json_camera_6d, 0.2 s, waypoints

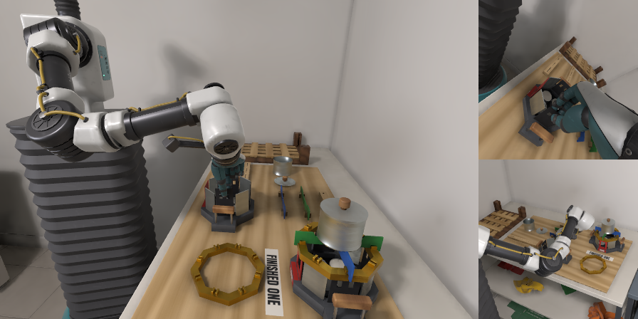R -39 79 606, 4 90 44, -2 -44 90, 0, tips 15 41 124, 24 53 125, 4 51 126, -10 43 56, -22 42 51. Base. Camera 391, 1 -94 -35
{"arm": {"position": [-0.039, 0.079, 0.606], "rotation": [-0.999, 0.041, 0.003, -0.015, -0.440, 0.898], "gripper": 0.000, "thumb": [0.015, 0.041, 0.124], "index": [0.024, 0.053, 0.125], "middle": [0.004, 0.051, 0.126], "ring": [-0.010, 0.043, 0.056], "little": [-0.022, 0.042, 0.051]}, "base": [0.000, 0.000, 0.000]}

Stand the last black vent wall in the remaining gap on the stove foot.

{"arm": {"position": [-0.040, 0.084, 0.608], "rotation": [-0.999, 0.041, 0.003, -0.015, -0.440, 0.898], "gripper": 0.000, "thumb": [0.015, 0.060, 0.116], "index": [0.022, 0.045, 0.121], "middle": [0.005, 0.041, 0.120], "ring": [-0.011, 0.042, 0.056], "little": [-0.022, 0.042, 0.051]}, "base": [0.000, 0.000, 0.000]}
